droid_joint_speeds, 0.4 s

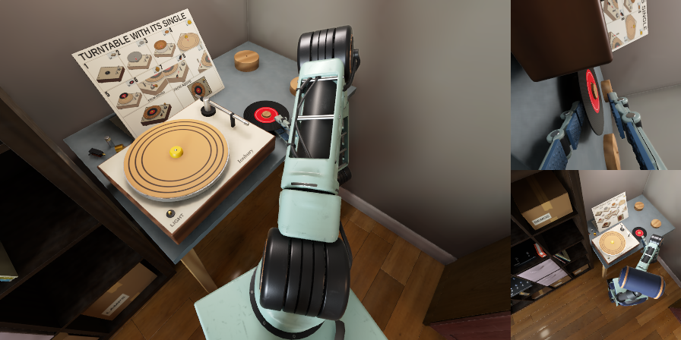R joints 38 64 -19 121 -48 -99 -82, 499 -292 847, 99 1 -11, 11 0 99, 40. Torso joints 314. Base. Head -29 53. Camera -16 99 1442, 52 -29 -80, -49 -87 0

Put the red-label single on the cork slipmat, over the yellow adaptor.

[-0.01, 0.00, 0.01, -0.01, 0.02, 0.02, 0.01, 0.71, 0.000, 0.000, 0.000, 0.000, 0.00, 0.00]
